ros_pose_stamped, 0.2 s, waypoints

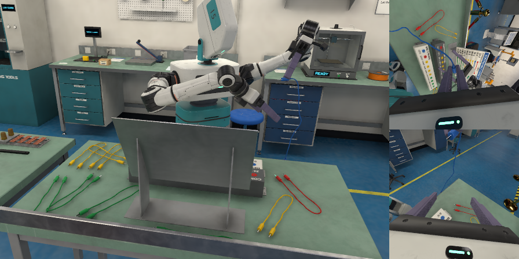R 517 37 299, 2 77 -64, 100 -2 0, 109. L 493 136 434, 33 -65 -68, 71 -30 64, 13. Base. Camera 1451 -747 725, -82 41 -39, 43 90 3
right_pose: {position: {x: 0.5167, y: 0.0373, z: 0.2992}, orientation: {x: -0.648, y: -0.633, z: -0.303, w: 0.295}}
right_gripper: {position: 0.1085}
left_pose: {position: {x: 0.4925, y: 0.1361, z: 0.4338}, orientation: {x: 0.807, y: 0.435, z: -0.009, w: 0.399}}
left_gripper: {position: 0.0125}
base: {forward: 0.0000, left: 0.0000, turn_left: 0.000}

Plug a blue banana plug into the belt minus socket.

right_pose: {position: {x: 0.5170, y: 0.0371, z: 0.2994}, orientation: {x: -0.647, y: -0.635, z: -0.303, w: 0.293}}
left_pose: {position: {x: 0.4929, y: 0.1353, z: 0.4858}, orientation: {x: 0.807, y: 0.434, z: -0.008, w: 0.400}}
left_gripper: {position: 0.0000}
base: {forward: -0.0004, left: -0.0001, turn_left: -0.001}
